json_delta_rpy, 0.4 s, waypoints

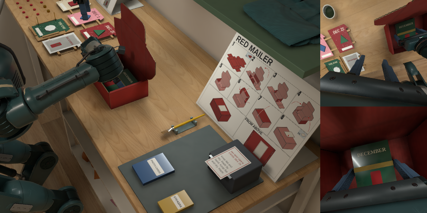R 496 -14 19, 41 -2 -91, -5 -100 0, 110. L 483 187 228, 8 -1 -100, -55 -84 -4, 50. Base. Camera 16 -1075 965, 39 61 -68, 84 -54 0

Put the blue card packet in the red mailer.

{"right": {"position": {"x": -4.7, "y": -1.9, "z": 52.4}, "rotation": {"roll": -0.1, "pitch": 0.0, "yaw": 0.0}}}
